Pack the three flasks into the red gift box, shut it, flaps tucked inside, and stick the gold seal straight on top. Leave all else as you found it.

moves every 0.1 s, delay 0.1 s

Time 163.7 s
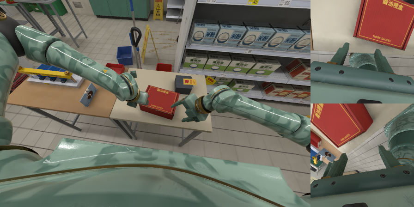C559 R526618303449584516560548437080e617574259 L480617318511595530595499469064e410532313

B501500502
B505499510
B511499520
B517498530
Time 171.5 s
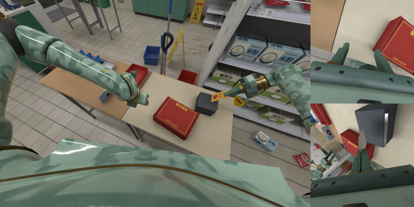C559 R591617328427568501566571474000e619571255 L480618318510595530595500469064e409532314

B491537449
B490542441
B489546435
B489548433
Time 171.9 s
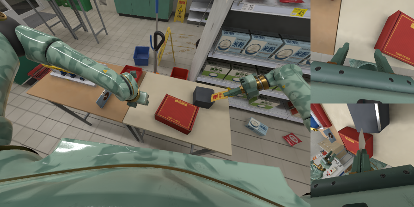C559 R591616328427568501566571474000e619571253 L480618318510595530595500469064e410532315

B490546436
B490543440
B491537448
B493528460
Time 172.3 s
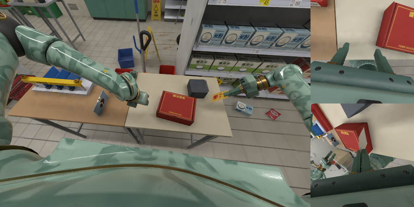C559 R591616328427568501566571474000e620571254 L480618318511595530595499469064e411532315

B495519472
B497510486
hold
hold
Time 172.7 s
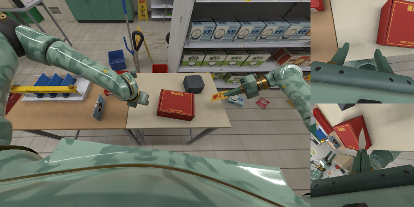C559 R591616328427568501566571474000e621571257 L480618318511595530595499469064e411532313

R479499506501507499500 L510506505496494497460 B500500500
R457498513502515499500 L520512510493488493460
R449497514503518499500 L522513512491486491460
R451497514503519499500 L522512512491486491476
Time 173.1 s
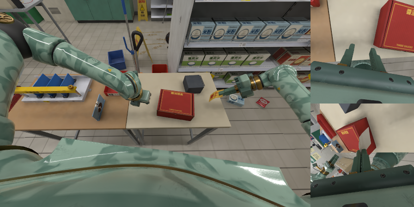C559 R580616332429569512563570467000e621574252 L486621320513596525598492480015e414536315

R456497512503519500500 L522511510491486492500
R459497510503519501500 L520511509491486492500
R462497509503519501500 L518509508491486492500
R465497507503518501500 L515508507491486492500
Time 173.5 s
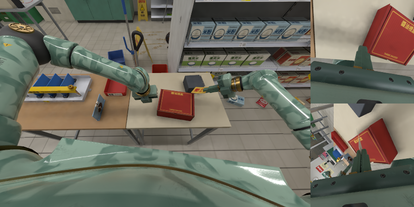C559 R561615337436568534552572453000e619579249 L495626325520597515598480504000e418541316

R469498505503518501500 L514507507491486492500
R473498504503518501500 L514507505491486491500
R476498502503518502500 L512505504491486491500
R478498501503518502500 L510504503490486492500
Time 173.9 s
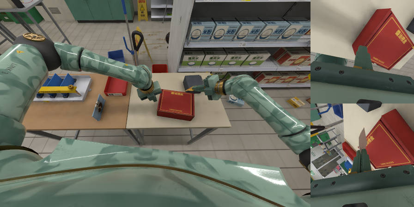C559 R548614339446566553537575445000e615585248 L501630327529596506592471528000e419547315

R479499500503519502500 L509503502490487492500
R482500499502519502500 L508502502490487492500
R483501497502519502500 L506501502490486492500
R483501495502518502500 L506501503490486492500
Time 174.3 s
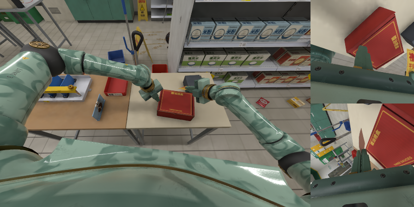C559 R539614339460562568518578440000e604596246 L505631328539592499580467550000e418551314

R485502494502518502500 L507501504491486492500
R486503493501518502500 L507500504491486493500
R487504491501519502500 L507500504490486493500
R489504490501517501500 L506500505491487493500
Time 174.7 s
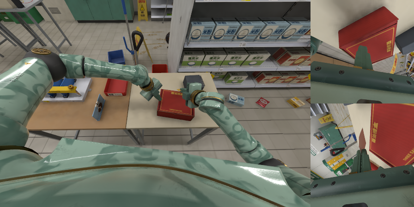C559 R533614337478559578498579439000e587606241 L508631330549587495563469571000e416555313

R493503493501511501500 L506500505491486492500
L507499506491486492500
L508500507490486493500
L507499508490486493500
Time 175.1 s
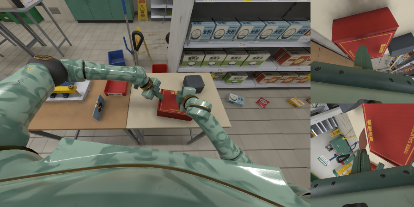C559 R531615334488558581489580441000e581609238 L511631332559580494544474586000e416559311

L506499507490486492500
L506499508490486492500
L506499508490487493500
L507499508490487492500
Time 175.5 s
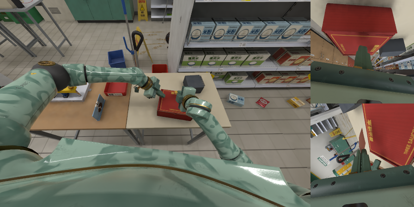C559 R531615334488558580489580441000e581609238 L514631336568573495522486597000e415563310

L507499508490488492500
L506499508490488493500
L504498505494493495500
L501499501498498498500
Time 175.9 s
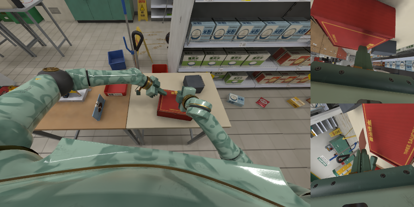C559 R531615334488558580489580441000e581609238 L517631339576565498504499600000e416567308

hold
hold
hold
hold
L501499499
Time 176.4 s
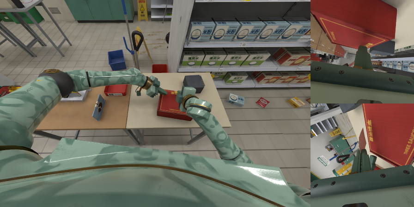C559 R531615334488558580489580441000e581609238 L517631339577564498503500600000e416567308

hold
hold
L500500499
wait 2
R500509502503500499500
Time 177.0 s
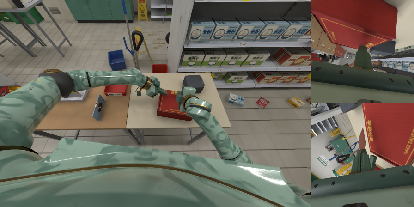C559 R531615334488558580489580441000e581609238 L517631339577564498503500600000e416567308

R499519503505501498500
R499520497504501499500
R498515490502500499500
R497512487
